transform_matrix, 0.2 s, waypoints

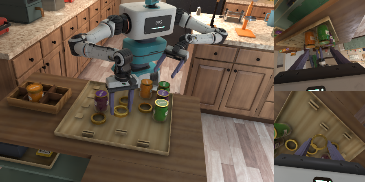R 479 -462 983, 0 0 -100, -24 -97 0, 71. L 385 -132 1045, 30 -83 -47, 94 34 0, 95. Base. Camera 1176 -938 1636, -66 52 -54, 58 81 8
right matrix: 0.970 -0.245 0.003 0.479 -0.245 -0.970 0.001 -0.462 0.002 -0.001 -1.000 0.983; gripper: 0.071
left matrix: -0.159 0.939 0.304 0.385 0.443 0.343 -0.828 -0.132 -0.882 0.003 -0.471 1.045; gripper: 0.095
base: 0.000 0.000 0.000

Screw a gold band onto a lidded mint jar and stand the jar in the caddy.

right matrix: 0.986 -0.168 0.003 0.494 -0.168 -0.986 0.001 -0.419 0.002 -0.001 -1.000 1.012; gripper: 0.062
left matrix: -0.158 0.940 0.303 0.385 0.444 0.342 -0.828 -0.132 -0.882 0.003 -0.471 1.045
